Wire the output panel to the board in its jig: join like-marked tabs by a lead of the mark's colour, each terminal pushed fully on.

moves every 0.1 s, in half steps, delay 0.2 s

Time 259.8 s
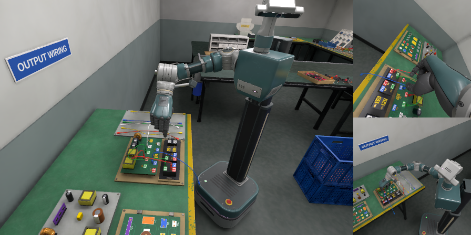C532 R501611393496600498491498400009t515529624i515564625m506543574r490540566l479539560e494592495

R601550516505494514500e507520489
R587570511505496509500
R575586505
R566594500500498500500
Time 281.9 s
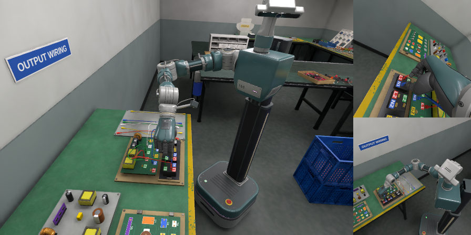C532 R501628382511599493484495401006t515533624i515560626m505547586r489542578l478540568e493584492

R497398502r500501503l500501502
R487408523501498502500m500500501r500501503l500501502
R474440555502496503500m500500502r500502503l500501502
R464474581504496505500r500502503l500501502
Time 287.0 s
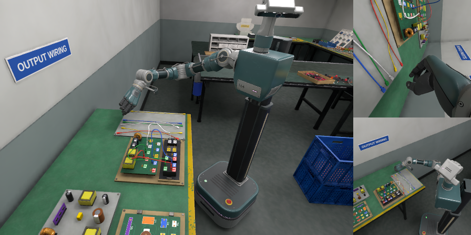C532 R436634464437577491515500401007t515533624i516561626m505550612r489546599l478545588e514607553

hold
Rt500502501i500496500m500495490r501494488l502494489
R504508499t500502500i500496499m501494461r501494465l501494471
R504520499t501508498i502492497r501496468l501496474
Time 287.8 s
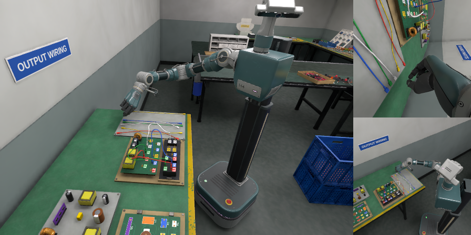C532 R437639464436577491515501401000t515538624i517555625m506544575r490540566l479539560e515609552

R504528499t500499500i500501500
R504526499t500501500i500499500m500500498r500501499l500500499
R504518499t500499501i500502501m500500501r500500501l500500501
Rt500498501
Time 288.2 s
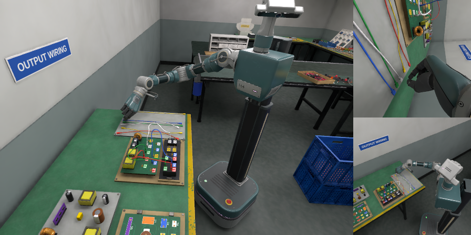C532 R437645463436577491515500401000t515539624i516554624m506544573r490540566l479539559e516611552

hold
hold
R503508500
R503518500
R500522500
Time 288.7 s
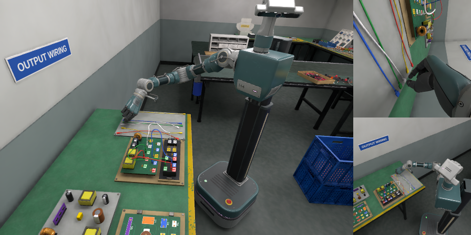C532 R437647463436577491515501401000t515538625i516556626m506544574r490540567l479539560e516612552

R496518498500502500500
R488510497500504500500
R480502497500506500500
R477498500500508500500
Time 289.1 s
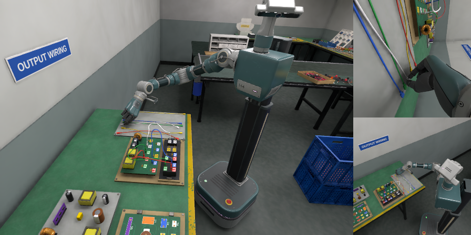C532 R436651463437577492514500401000t515538625i516556626m506544574r490540567l479539560e517613550

R476498498500508500500
R476498498501508502500
R477498500501506502500
R487498500500504500500
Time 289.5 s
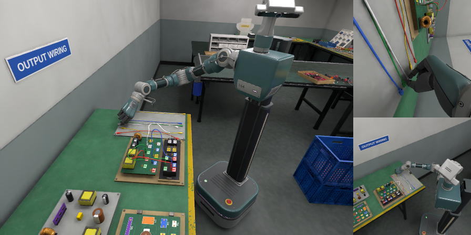C532 R430651463436577495508500400000t515538625i516556626m506544574r490540567l479539560e515615546

hold
hold
hold
Rt500499500i500501500
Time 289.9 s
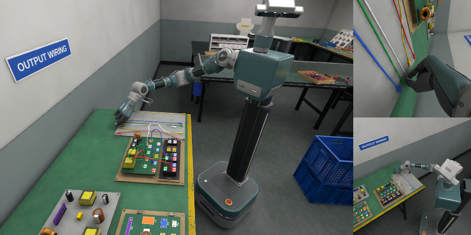C532 R427651463436577497506501400000t515538625i516556626m506544574r490540567l479539560e514615545

Rt500494500i499506500
Rt500492500i499508500
Rt500494500
hold
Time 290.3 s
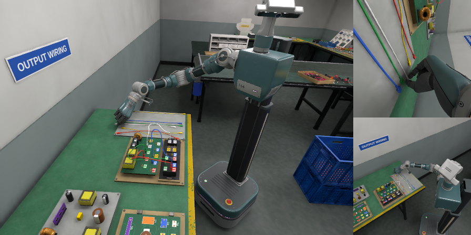C532 R427651463436577497506501400002t515534625i516559626m506544574r490540567l479539560e514615545

hold
hold
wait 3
R494506499493504501500
R487512500490508500500
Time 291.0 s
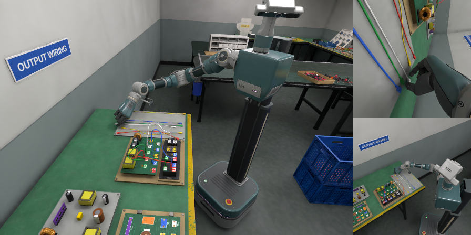C532 R427651463436577497506501400008t515530625i516564626m506544575r490540567l479539560e514615545

R492510499493508501500
hold
hold
hold
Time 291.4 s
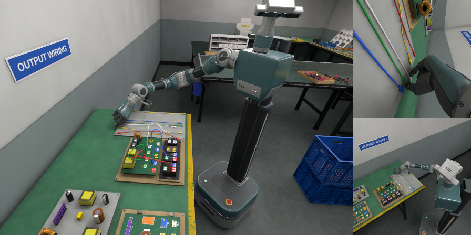C532 R425653463436577496501496400009t515530625i516564626m506544575r490540567l479539560e515617543

Rt500504500i500496500
R506496501t500506500i500494500
Rt500506500i500493500
Rt500505500i501493500
Rt500502500
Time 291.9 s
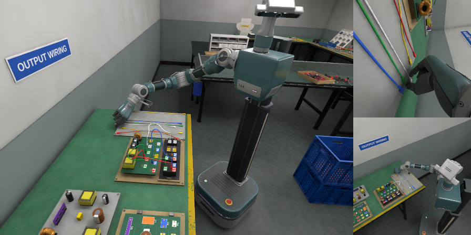C532 R426653463436576496501496400002t515534625i516560626m506544574r490540567l479539560e515617544

Rt501505498i501494497m500500499r500500499l500500499
Rt501510497i501490496m500500497r500500497l500500497
Rt501512496i501490496l501500497
Rt501512496m500500497r500500497
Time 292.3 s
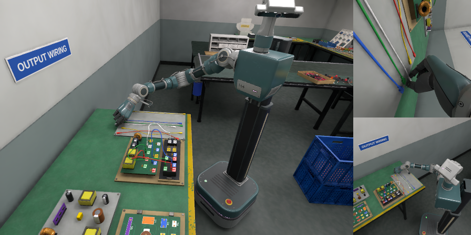C532 R426653463436577496501496400000t515535625i516556626m506544574r490540566l479539559e515617544

Ri502490496m500500497r500500497l501501498
Ri502489496m500500497r500500497l501500498
R503496498t502513496i503486495m500500497r500500497l500500498
R503488498504504499500t502515495i503485495m500500497r500500497l500500498
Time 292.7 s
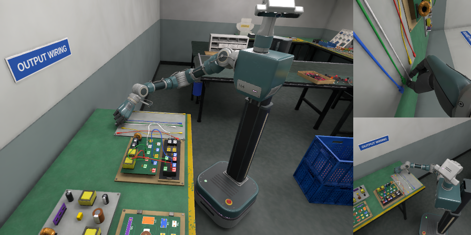C532 R426653463436577496501496400000t515536624i516557626m506544570r490540562l479540556e515617544

R508472497506508498500m500500497l500500498
R522448496506508495500i501485494m500500497r500501497l500501498
R539428495505506491500
R551412494503504488500t503515495m500500497l500501498
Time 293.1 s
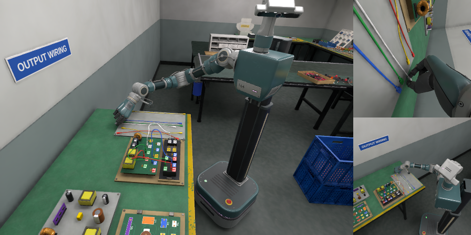C532 R427649463437577500498498400000t514537624i518556626m506544566r490540559l479540553e514615544

R558406493500502487500t503515495m500501498r499501499
R559404495499500486500
R559406495501498484500
R559404492501500484500r500501499l500501500
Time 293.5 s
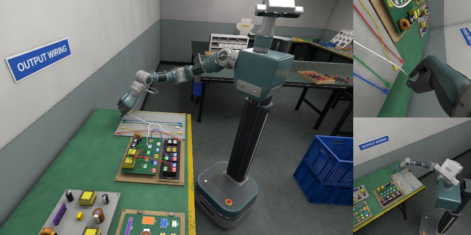C532 R437631462443582503495500400000t515536624i516556626m506545563r490541557l479541551e511608548

R559404492499500483500
R559404492499500483500
R559404492499500486500
R559404492499500486500
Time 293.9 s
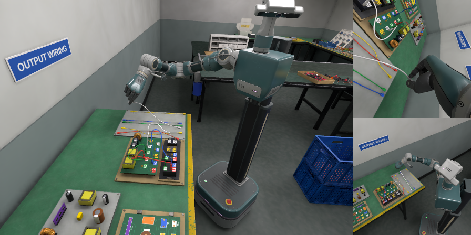C532 R450611460454589503495501400000t515536624i516556626m506545563r490542556l478542551e507601547

R561404493501500484500
R562406492499500483500
R563410489501500484500
R570414486499500486500
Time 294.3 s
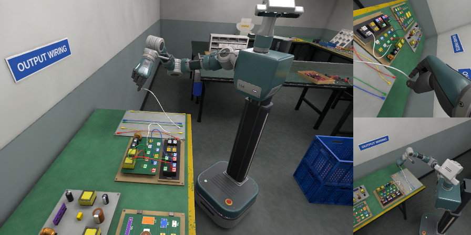C532 R463591459463593502495501400000t515536624i516556626m506545563r490542556l478542551e501594540

R577420481499500486500e473456462
R584432475499500486500e479440483
R590442473500500487500e484430489
R597454468500500490500e486446478
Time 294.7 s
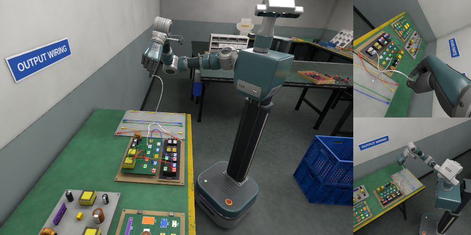C532 R478574456474596502495500400000t515536624i516556626m506545563r490542556l478542551e495584533

R599466461500498490500e487452470
R599476454500498490500e487458460
R596482448498500491500e487458454
R595488439498500491500
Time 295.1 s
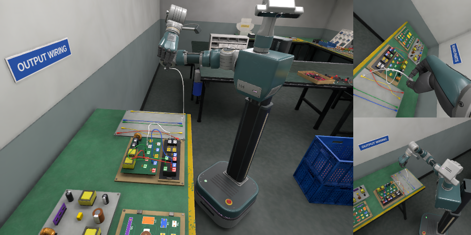C532 R498565448481598502496501400000t515536624i516556626m506545563r490542556l478542551e492572526

R589494431498500491500e490474425
R578506422498500491500e493484419
R567524420498502491500
R551548425497502490500
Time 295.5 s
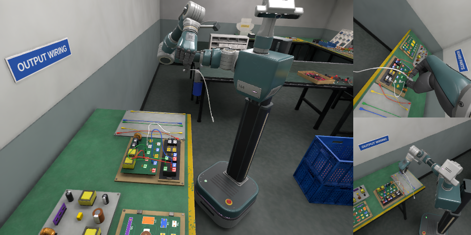C532 R518563435487599501496501400000t515536624i516556626m506545563r490542556l478542551e490566509

R535572437495504491500
R523592457495504491500
R514602476494504492500
R507606492494506492500
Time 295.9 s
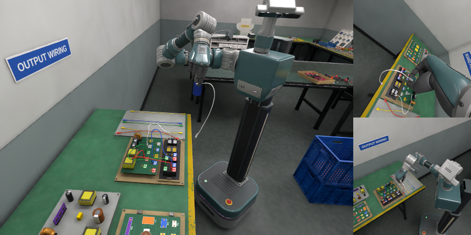C532 R527575420493600500493499400000t515536624i516556626m506545563r490542556l478542551e490573500

R499608498494506492500e513586546
R485606497494506489500
R464598493495506484500
R437584488494506479500
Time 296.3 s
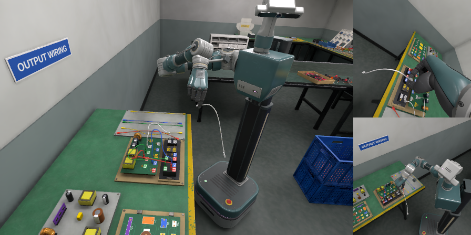C532 R527598418500600496489496401000t515536624i516556626m506545563r490542556l478542551e493590508

R416568486496504478500
R404556491497502477500
R404552496496502478500
R412560507497502482500
